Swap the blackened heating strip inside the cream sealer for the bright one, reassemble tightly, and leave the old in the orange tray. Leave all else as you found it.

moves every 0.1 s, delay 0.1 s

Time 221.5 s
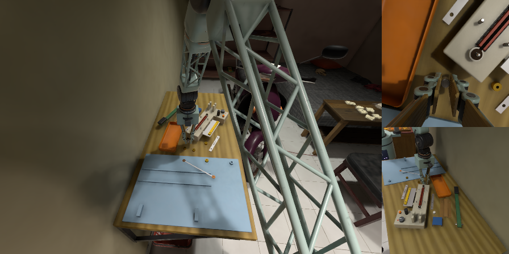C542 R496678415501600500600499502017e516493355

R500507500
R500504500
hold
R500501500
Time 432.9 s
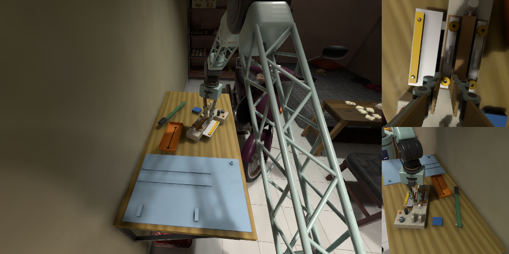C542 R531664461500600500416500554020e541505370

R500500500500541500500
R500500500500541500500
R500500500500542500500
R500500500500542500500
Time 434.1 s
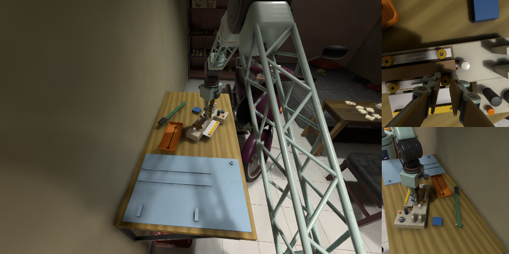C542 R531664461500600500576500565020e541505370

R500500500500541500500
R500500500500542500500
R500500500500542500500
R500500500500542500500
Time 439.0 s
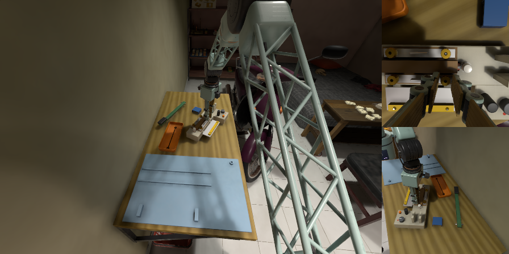C542 R531664461500600500553500585027e541505370

R500500500500459500500
R500500500500458500500
R500500500500458500500
R500500500500459500500
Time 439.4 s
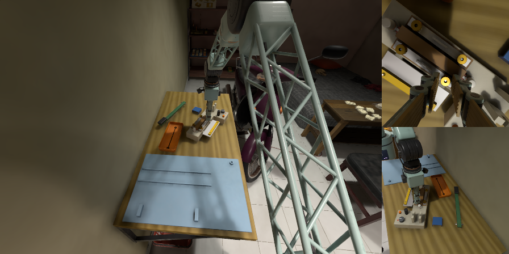C542 R531664461500600500494500600027e541505370

R500500500500459500500
R500500500500458500500
R500500500500458500500
R500500500500459500500
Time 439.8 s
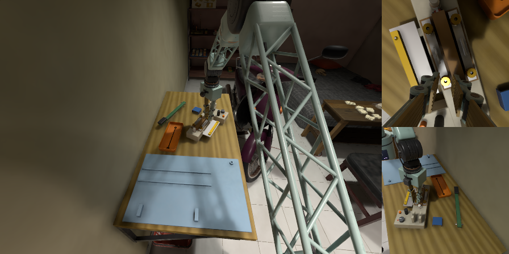C542 R531664461500600500437500577027e541505370

R500500500500467500484
R500500500500483500500
R500500500500495500500
hold
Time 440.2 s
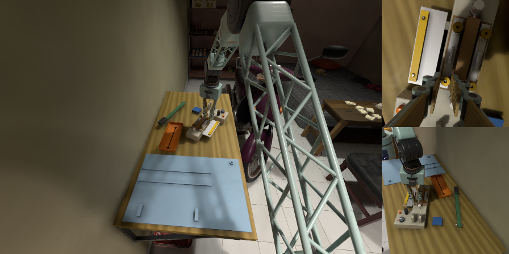C542 R531664461500600500409500541020e541505370

hold
hold
R500500500500508500500
R500500500500524500500
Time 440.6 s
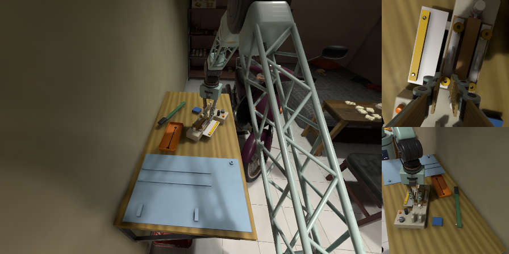C542 R531664461500600500409500542019e541505370

R500500500500537500500
R500500500500542500500
R500500500500542500500
R500500500500541500500
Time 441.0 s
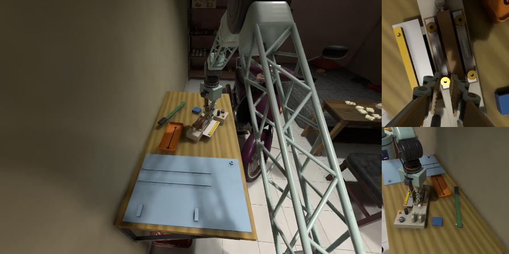C542 R531664461500600500444500583019e541505370

R500500500500541500500
R500500500500541500500
R500500500500542500500
R500500500500542500500
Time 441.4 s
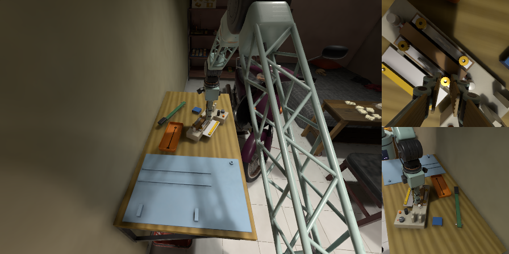C542 R531664461500600500502500600019e541505370

R500500500500541500500
R500500500500541500500
R500500500500542500500
R500500500500542500500
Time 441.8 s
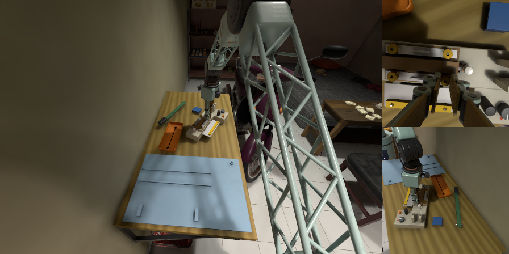C542 R531664461500600500560500580019e541505370

R500500500500541500500
R500500499500541500500
R500500499500542500500
R500500499500542500500
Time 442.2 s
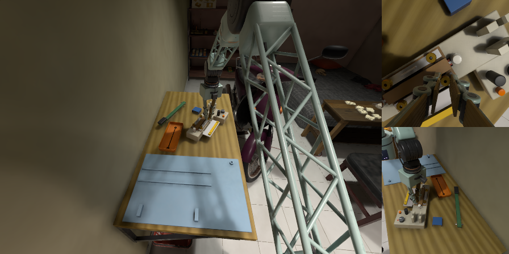C542 R531664461500600500595500530019e541505370

R500500500500542500500
R500500500500541500500
R500500500500541500500
R500500500500542500500
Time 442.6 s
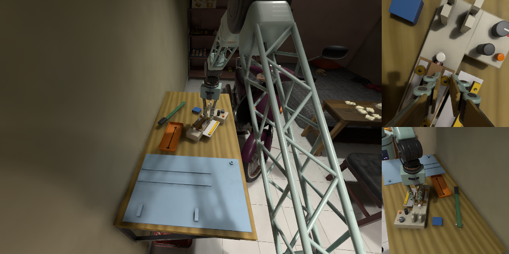C542 R531664461500600500595500469019e541505370

R500500500500542500500
R500500500500541500500
R500500500500541501500
R500500500500542501500
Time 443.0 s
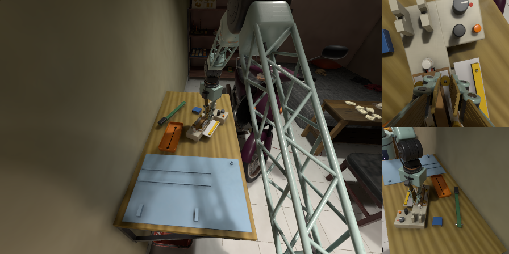C542 R531664461500600500559500419019e541505370

R500500500500542500500
R500500500500541500500
R500500500500541500500
R500500500500542501500
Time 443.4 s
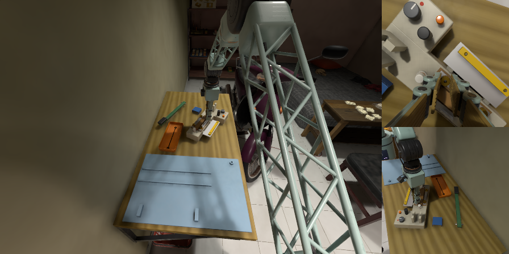C542 R531664461500600500501500400019e541505370

R500500500500542500500
R500500500500541500500
R500500500500541500500
R500500500500541500510
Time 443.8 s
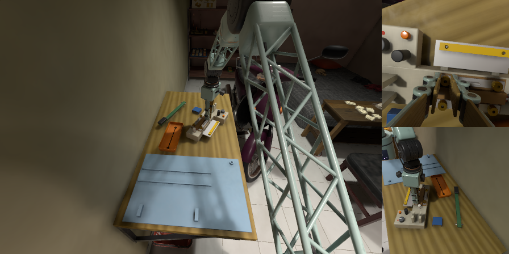C542 R531664461500600500442500418019e541505370

R500500500500528500507
R500500500500511500500
hold
R500500500500499500500
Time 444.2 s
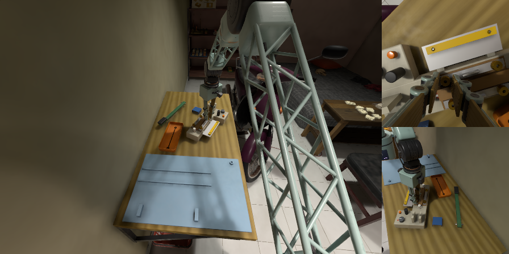C542 R531664461500600500419500442027e541505370

R500500500500486500500
R500500500500470500500
R500500500500461500500
R500500500500459500500
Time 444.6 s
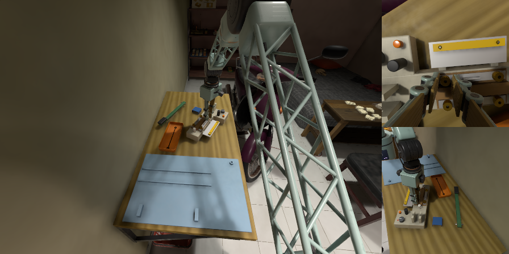C542 R531664461500600500439500421027e541505370

R500500500500460500500
R500500500500460500500
R500500500500460500500
R500500500500460500500
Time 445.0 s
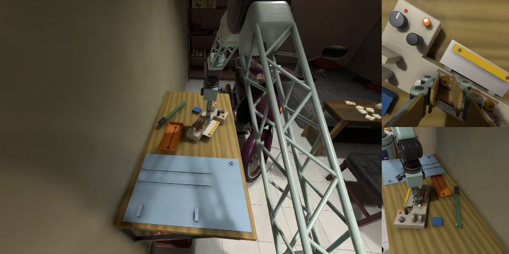C542 R531664461500600500494500400027e541505370

R500500500500460500500
R500499500500459500500
R500499500500459500500
R500500500500460500500
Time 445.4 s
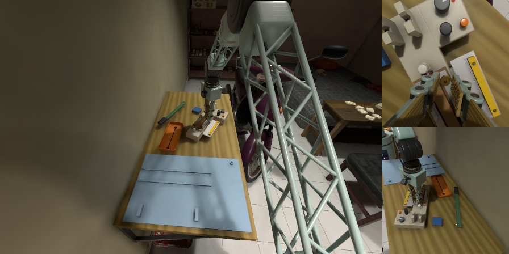C542 R531664461500600500552500415027e541505370

R500500500500460500500
R500500500500460500500
R500500500500460500500
R500500500500460500500
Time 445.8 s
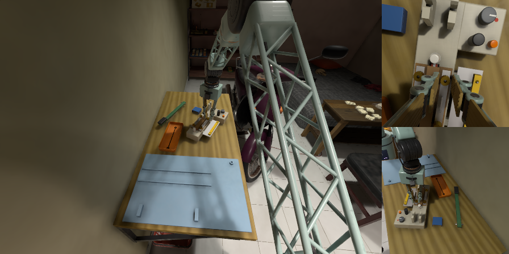C542 R531664461500600500591500460027e541505370

R500500500500460500500
R500500500500460500500
R500500500500460500500
R500500500500460500500
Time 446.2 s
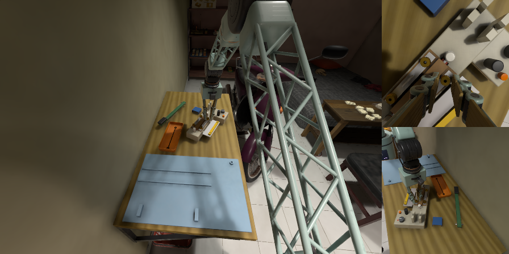C542 R531664461500600500598500518027e541505370

R500500500500460499500
R500500500500459499500
R499500500500459500500
R500500500500460500500
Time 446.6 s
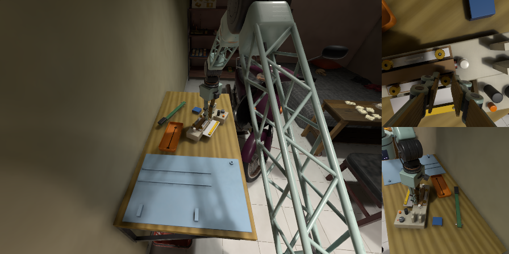C542 R531664461500600500570500572027e541505370

R500500500500460500500
R500500500500460500500
R500500500500460500500
R500500500500460500500
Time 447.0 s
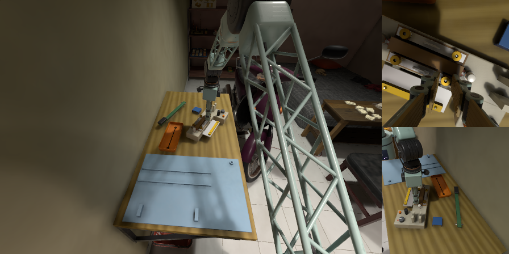C542 R531664461500600500517500599027e541505370

R500500500500460500500
R500500500500460500500
R500500500500460500500
R500500500500460500500
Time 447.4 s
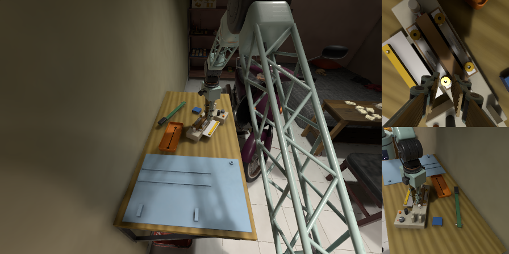C542 R531664461500600500458500591027e541505370

R500500500500460500500
R500500500500460500500
R500500500500460500500
R500500500500460500500
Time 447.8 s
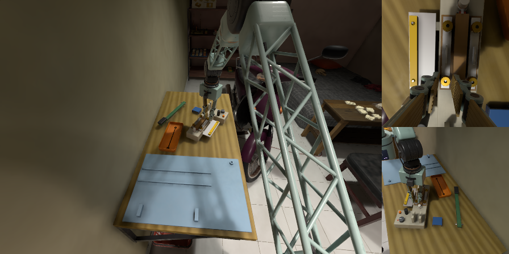C542 R531664461500600500414500551027e541505370

R500500500500467500474
R500500500500483500500
hold
hold
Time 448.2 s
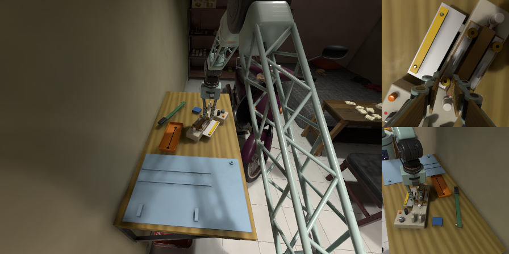C542 R531664461500600500401500516021e541505370

hold
hold
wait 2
R500500500500517500500
R500500500500533500500
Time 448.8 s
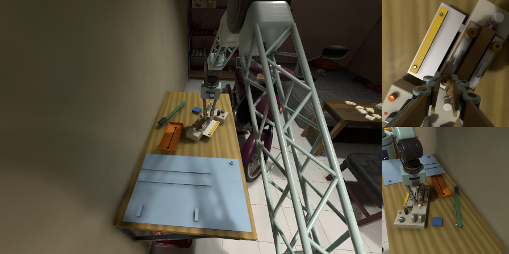C542 R531664461500600500401500516020e541505370

R500500500500540501500
R500500500500540501500
R500500500500540500500
R500500500500540500500
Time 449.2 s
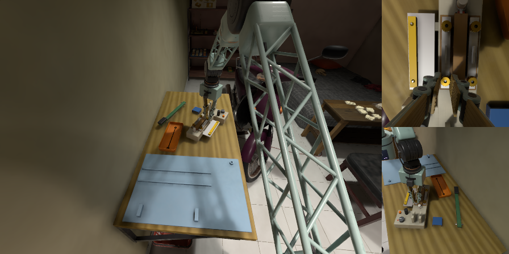C542 R531664461500600500424500565020e541505370

R500500500500541500500
R500500500500541500500
R500500500500540500500
R501500500500540500500
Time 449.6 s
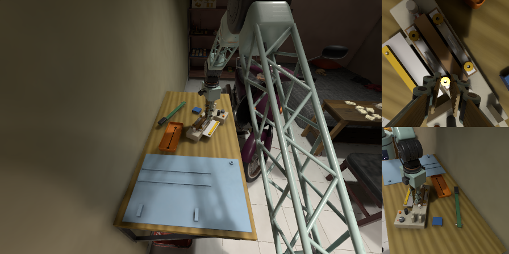C542 R531664461500600500475500597020e541505370

R501500500500540500500
R500500500500540500500
R500500500500540500500
R500500500500540500500
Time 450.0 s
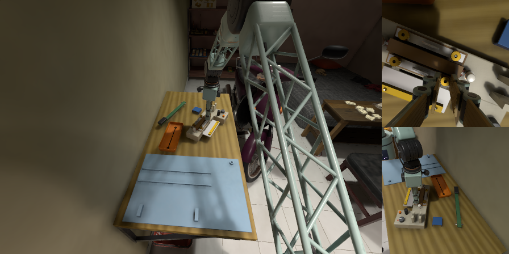C542 R531664461500600500534500594020e541505370

R501500499500540500500
R500500499500540500500
R500500499500540500500
R500500499500540500500
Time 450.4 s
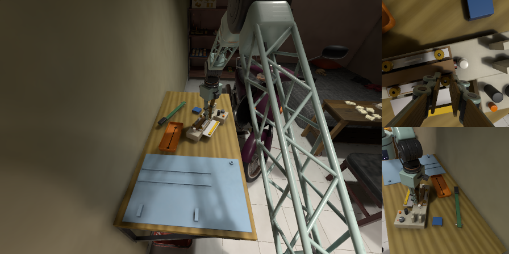C542 R531664461500600500581500558020e541505370

R500500499500541500500
R500500499499541500500
R500500499499540500500
R500500499500540500500
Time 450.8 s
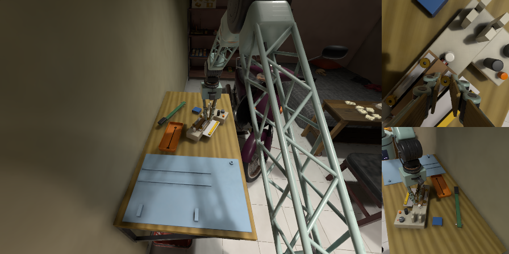C542 R531664461500600500600500502020e541505370

R500500499500540500500
R500500499500540500500
R500500499499540501500
R500500499500540501500
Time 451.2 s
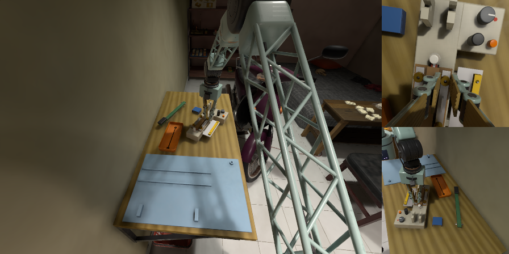C542 R531664461500600500583500445020e541505370

R500500499500540501500
R500500499500541500500
R500500500500541500500
R500500500500540500500
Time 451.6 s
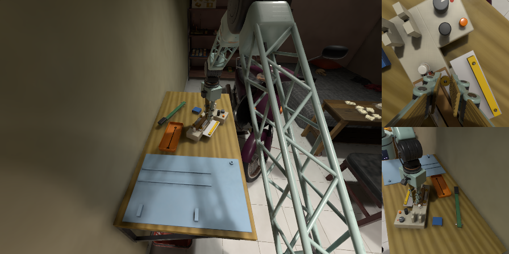C542 R531664461500600500537500407020e541505370

R500500500500540500500
R500500500500540500500
R500500500500541500500
R500500500500541500500
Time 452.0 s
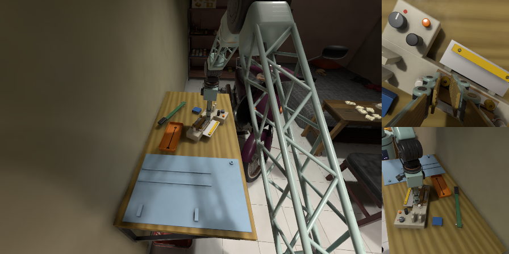C542 R531664461500600500479500402020e541505370

R499500500500541500500
R500500500500541500500
R500500500500531500500
R500500500500515500500
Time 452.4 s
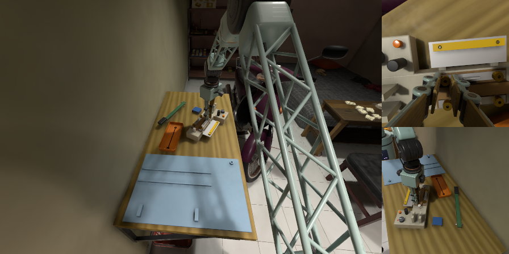C542 R531664461500600500427500431020e541505370

hold
hold
R500500500500511500500
R500500500500520500500
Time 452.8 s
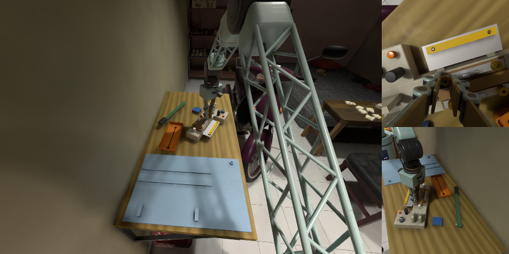C542 R531664461500600500419500441020e541506370

R500500500500515500500
R500500500500506500500
hold
hold
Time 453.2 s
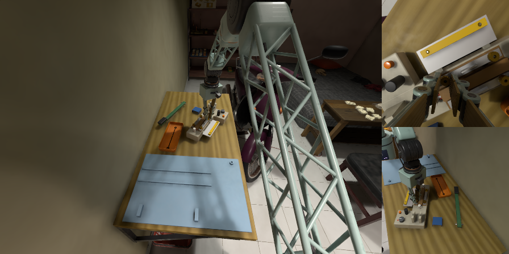C542 R531664461500600500409500458019e541506370

R500500500500501500510
R500500500500501500508
hold
hold
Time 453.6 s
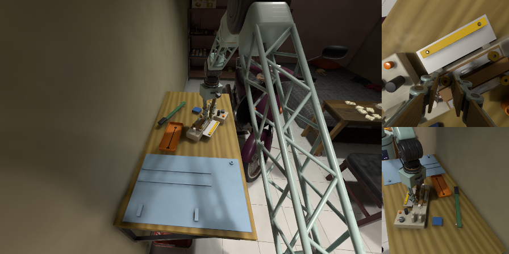C542 R531664461500600500409500458027e541506370

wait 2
R500496500500499500500
R499490500500497500515
R491481503501487500500
R481476508500475500500
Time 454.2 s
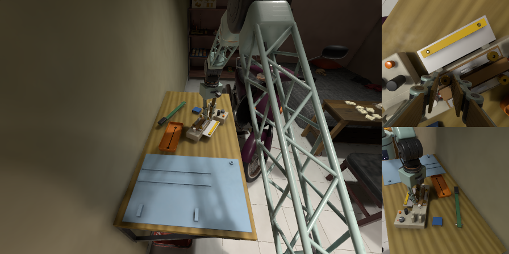C542 R531663461500600500410500457027e541505369

R467479513500468500500
R458487518500465500500
R451495520500462500500
R450498521500461500500
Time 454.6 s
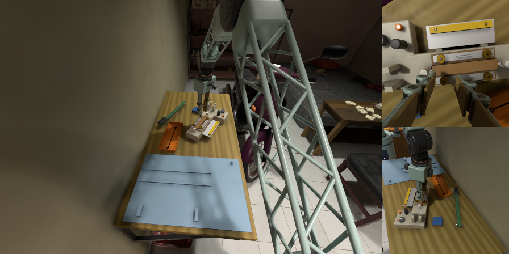C542 R518654466500600500436500423042e534505368

R449502521500460500500
R450504521500460501500
R450507521501460501500
R450509521501459501500
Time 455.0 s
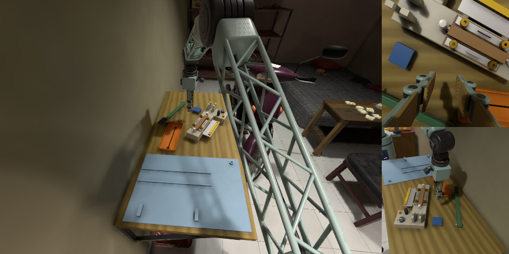C542 R497654475501600499490499400042e522516373

R450511520501460501500
R452513520501461501500
R455515519502462502500
R460517517502464502500
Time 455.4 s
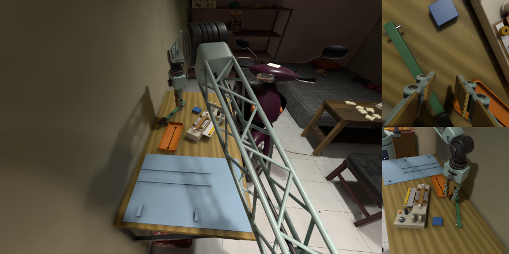C542 R476658483501600498548498412042e509532379

R473517512501467501500
R485514507501471501500
R495507503501482502500
hold
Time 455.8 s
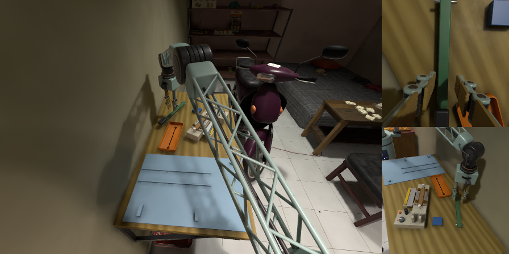C542 R464664488501600499584498446042e502547382

R500501500501500501500
hold
R500502500
R500509501
